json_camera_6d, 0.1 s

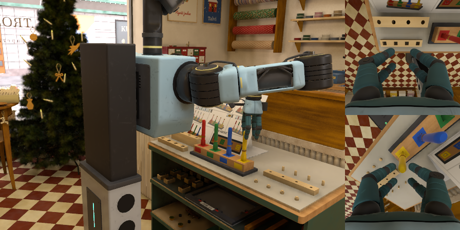R 294 72 1131, -2 97 22, 6 -22 97, 24, tips 19 -21 131, 19 20 131, -19 20 131, -19 -20 131. L 16 -33 1407, -1 98 22, 61 18 -77, 30, tips 18 23 131, 19 -23 131, -19 -23 131, -19 23 131. Base. Camera 481, 1 -97 -23
{"right": {"position": [0.294, 0.072, 1.131], "rotation": [-0.998, -0.027, 0.051, 0.056, -0.221, 0.974], "gripper": 0.024, "thumb": [0.019, -0.021, 0.131], "index": [0.019, 0.020, 0.131], "middle": [-0.019, 0.020, 0.131], "ring": [-0.019, -0.020, 0.131]}, "left": {"position": [0.016, -0.033, 1.407], "rotation": [0.792, -0.128, 0.597, 0.610, 0.182, -0.771], "gripper": 0.030, "thumb": [0.018, 0.023, 0.131], "index": [0.019, -0.023, 0.131], "middle": [-0.019, -0.023, 0.131], "ring": [-0.019, 0.023, 0.131]}, "base": [0.000, 0.000, 0.000]}

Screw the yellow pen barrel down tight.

{"right": {"position": [0.294, 0.072, 1.133], "rotation": [-0.999, -0.008, -0.031, -0.029, -0.222, 0.975], "gripper": 0.024, "thumb": [0.019, -0.021, 0.131], "index": [0.019, 0.020, 0.131], "middle": [-0.019, 0.020, 0.132], "ring": [-0.019, -0.020, 0.131]}, "left": {"position": [0.015, -0.033, 1.407], "rotation": [0.792, -0.127, 0.597, 0.610, 0.181, -0.771], "gripper": 0.030, "thumb": [0.018, 0.024, 0.131], "index": [0.019, -0.023, 0.131], "middle": [-0.019, -0.022, 0.131], "ring": [-0.019, 0.023, 0.131]}, "base": [0.000, 0.000, 0.000]}
